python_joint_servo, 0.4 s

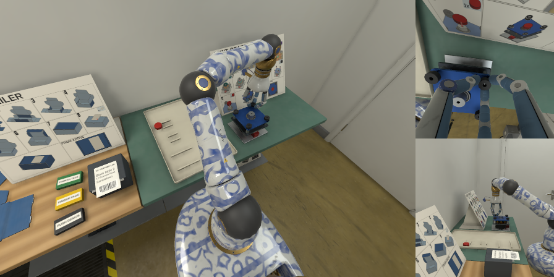R joints -3 56 -84 84 56 88 32, 437 -335 101, 0 0 -100, -35 -94 0, 19, tips 0 -17 146, 15 9 147, -15 9 147. Torso joints 446. Base. Camera 7 117 612, 54 -27 -80, -45 -89 0
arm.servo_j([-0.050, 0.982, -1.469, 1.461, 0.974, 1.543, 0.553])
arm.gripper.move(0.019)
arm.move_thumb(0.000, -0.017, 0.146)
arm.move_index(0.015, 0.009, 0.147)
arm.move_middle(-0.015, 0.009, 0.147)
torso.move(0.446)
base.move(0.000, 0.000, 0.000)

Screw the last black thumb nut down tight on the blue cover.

arm.servo_j([-0.050, 1.082, -1.585, 1.457, 1.083, 1.639, 1.411])
arm.gripper.move(0.004)
arm.move_thumb(0.000, -0.009, 0.142)
arm.move_index(0.003, 0.003, 0.141)
arm.move_middle(-0.005, 0.000, 0.140)
torso.move(0.447)
